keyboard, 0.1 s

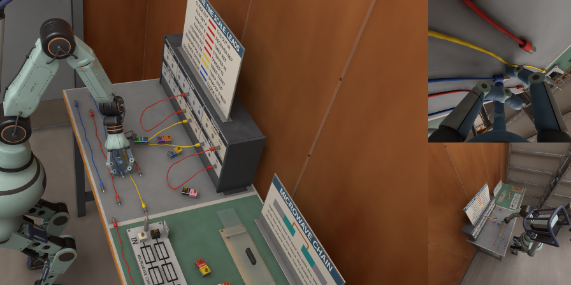R -137 1409 1282, 23 82 -52, 32 -57 -76, 31, tips 0 28 101, 18 10 147, -19 10 147. Base. Camera 1418, 11 68 72, 99 -16 0

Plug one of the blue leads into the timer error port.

> a1 w2 q1 x1
